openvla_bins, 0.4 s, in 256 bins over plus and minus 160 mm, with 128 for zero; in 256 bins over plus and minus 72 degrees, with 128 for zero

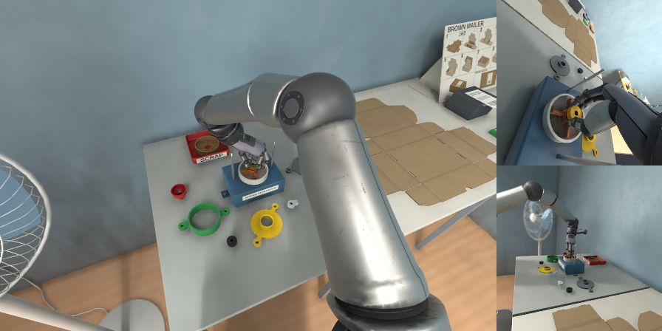R 13 -5 655, 0 67 74, 100 7 -7, 16, tips 7 25 104, 20 52 105, 5 55 105, -8 36 47. Base. Head -22 48. Camera 580, 0 -67 -74

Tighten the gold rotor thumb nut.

127 128 128 129 131 132 5 128 128 128 128 128 128 128 128 128 128 128 128 128 128 128 128 128
